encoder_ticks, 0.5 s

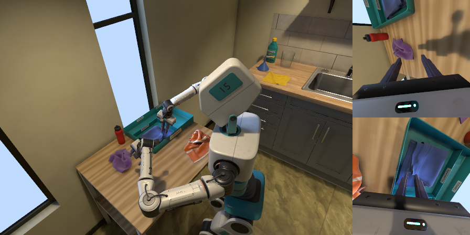R joints 107 41 -117 92 -91 67 -28, 564 -250 88, 25 -7 -97, 95 -17 25, 22. L joints 88 40 -82 105 65 -71 -44, 584 108 170, 54 -22 -82, -76 29 -58, 70. Torso joints 329. Base. Camera -11 791 1132, 32 -72 -62, -93 -36 -7
3267,2513,712,3100,1009,2814,1726,22,3044,2502,1116,3238,2793,1242,1548,70,329,0,0,2048

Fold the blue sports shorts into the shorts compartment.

3292,2562,714,3122,1035,2817,1486,22,3042,2502,1115,3238,2790,1243,1549,70,331,0,0,2048
